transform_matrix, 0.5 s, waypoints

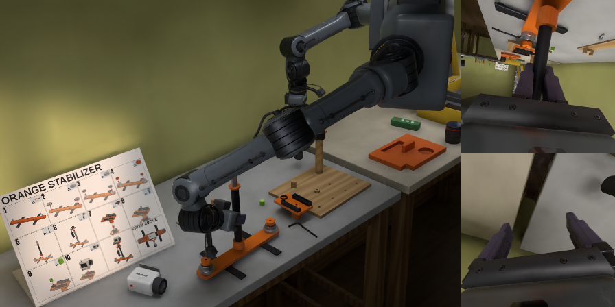R 395 -309 104, 0 0 -100, 0 100 0, 94. L 424 368 125, -22 -84 -50, 97 -25 0, 21. Base. Camera -32 1708 1049, 29 -84 -46, -95 -30 -6
right matrix: -1.000 0.000 0.000 0.395 0.000 1.000 0.000 -0.309 0.000 0.000 -1.000 0.104; gripper: 0.094
left matrix: 0.126 0.968 -0.218 0.424 0.484 -0.252 -0.838 0.368 -0.866 0.000 -0.500 0.125; gripper: 0.021
base: 0.000 0.000 0.000

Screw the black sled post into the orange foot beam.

right matrix: -1.000 0.000 0.000 0.395 0.000 1.000 -0.001 -0.309 0.000 -0.001 -1.000 0.104
left matrix: 0.126 0.968 -0.218 0.422 0.484 -0.252 -0.838 0.368 -0.866 0.000 -0.500 0.127; gripper: 0.000
